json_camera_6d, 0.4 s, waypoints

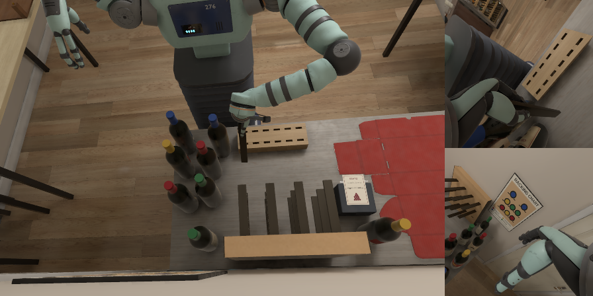R -318 -231 636, 12 39 91, 2 92 -39, 81, tips 13 -10 103, 18 89 104, 3 90 105. L 72 -58 1011, -3 76 65, -3 65 -76, 5, tips 12 -27 104, 18 -44 106, 3 -46 105. Base. Camera 1140, -12 -39 -91
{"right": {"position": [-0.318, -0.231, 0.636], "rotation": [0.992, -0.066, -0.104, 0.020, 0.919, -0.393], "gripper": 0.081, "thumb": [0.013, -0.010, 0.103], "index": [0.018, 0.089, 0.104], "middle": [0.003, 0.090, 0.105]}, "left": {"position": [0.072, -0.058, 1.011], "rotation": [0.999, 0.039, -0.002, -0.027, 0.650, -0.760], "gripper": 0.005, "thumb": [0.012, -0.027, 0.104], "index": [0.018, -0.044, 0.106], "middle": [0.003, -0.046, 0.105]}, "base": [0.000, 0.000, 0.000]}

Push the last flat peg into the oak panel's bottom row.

{"right": {"position": [-0.318, -0.231, 0.636], "rotation": [0.993, -0.066, -0.103, 0.020, 0.919, -0.393], "gripper": 0.081, "thumb": [0.013, -0.010, 0.103], "index": [0.018, 0.089, 0.104], "middle": [0.003, 0.090, 0.105]}, "left": {"position": [0.072, -0.015, 1.010], "rotation": [0.997, 0.069, -0.032, -0.057, 0.398, -0.916], "gripper": 0.000, "thumb": [0.014, -0.033, 0.103], "index": [0.018, -0.039, 0.104], "middle": [0.003, -0.044, 0.105]}, "base": [0.000, 0.000, 0.000]}
